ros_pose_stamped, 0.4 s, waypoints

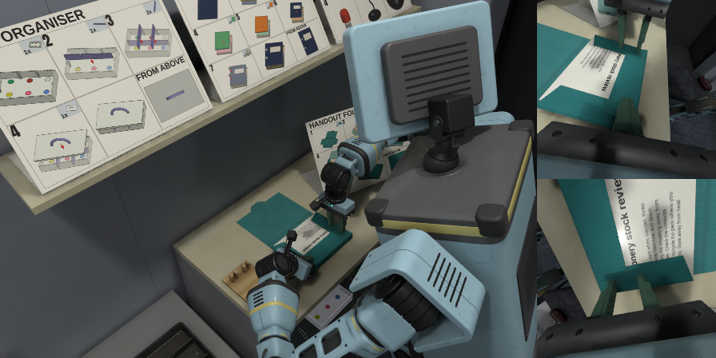R 375 -166 35, -7 2 -100, 97 -22 -7, 36. L 384 7 38, -10 -79 -60, -99 13 0, 0. Base. Camera -24 754 1063, 45 -63 -63, -84 -54 -6
right_pose: {position: {x: 0.3745, y: -0.1657, z: 0.0351}, orientation: {x: -0.781, y: -0.623, z: 0.019, w: 0.029}}
right_gripper: {position: 0.0358}
left_pose: {position: {x: 0.3845, y: 0.0070, z: 0.0383}, orientation: {x: 0.588, y: -0.675, z: 0.294, w: 0.334}}
left_gripper: {position: 0.0000}
base: {forward: 0.0000, left: 0.0000, turn_left: 0.000}

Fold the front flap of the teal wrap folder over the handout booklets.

right_pose: {position: {x: 0.3758, y: -0.1676, z: 0.0650}, orientation: {x: -0.781, y: -0.623, z: 0.029, w: 0.044}}
right_gripper: {position: 0.0758}
left_pose: {position: {x: 0.3839, y: 0.0077, z: 0.0318}, orientation: {x: 0.591, y: -0.676, z: 0.288, w: 0.332}}
left_gripper: {position: 0.0007}
